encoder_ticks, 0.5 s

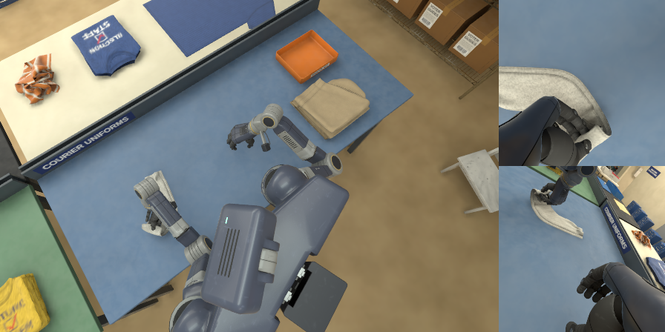R joints 106 55 -71 118 86 -90 -33, 333 -346 973, 0 0 -100, 79 61 0, 44, tips 15 17 124, 21 76 125, 4 76 125, -13 77 122, -28 79 109. L joints -38 43 23 68 -36 -115 -70, 462 120 870, -16 83 -54, -12 53 84, 1, tips 15 -41 123, 21 -58 125, 4 -56 125, -12 -52 122, -28 -54 110. Torso joints 581. Base. Camera 44 10 2016, 19 -27 -94, -83 -55 -1
3257,2669,1237,3389,3022,1026,1672,44,15,17,124,21,76,125,4,76,125,-13,77,122,-28,79,109,1613,2533,2306,2824,1637,735,1256,1,15,-41,123,21,-58,125,4,-56,125,-12,-52,122,-28,-54,110,581,0,0,2048

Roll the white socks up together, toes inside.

3256,2671,1239,3388,3024,1025,1673,44,15,17,124,21,76,125,4,76,125,-12,77,122,-28,78,109,1599,2562,2297,2735,1568,735,1286,0,18,-63,113,20,-46,120,5,-49,122,-12,-51,122,-28,-54,110,581,0,0,2048
